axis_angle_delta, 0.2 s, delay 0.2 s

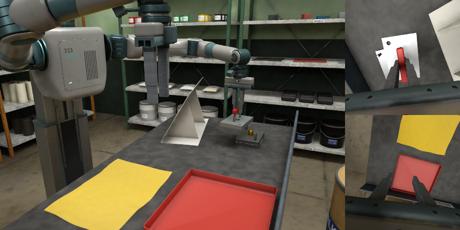R 745 -192 406, 0 0 -100, -33 94 0, 60. L 607 525 163, 0 0 -100, -100 -9 0, 18. Base. Camera 1184 -670 563, -61 73 -31, 77 63 -2

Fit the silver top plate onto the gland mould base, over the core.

right position: 0.0 0.0 0.0; rotation: 0.96 -0.26 0.06 0.1
left position: 0.5 4.1 0.3; rotation: 0.10 0.02 0.99 6.6; gripper: 0.0
base: 0.0 0.0 0.0
